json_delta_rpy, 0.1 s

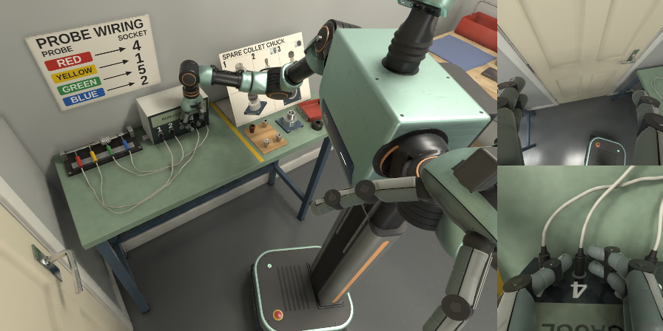R 474 -453 54, 0 0 -100, 85 52 0, 19, tips 0 -18 145, 12 17 146, -12 18 146. L 285 385 614, 71 18 -68, 23 -97 -3, 126, tips 0 75 145, 12 -74 147, -12 -74 147. Base. Camera 421 481 883, -13 -64 -76, -99 12 6

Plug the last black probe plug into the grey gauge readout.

{"right": {"position": {"x": -0.5, "y": 1.8, "z": 4.8}, "grip": 0.19, "thumb": {"thumb_x": 0.0, "thumb_y": -1.3, "thumb_z": 0.0}, "middle": {"middle_x": 0.0, "middle_y": 1.1, "middle_z": 0.0}}}
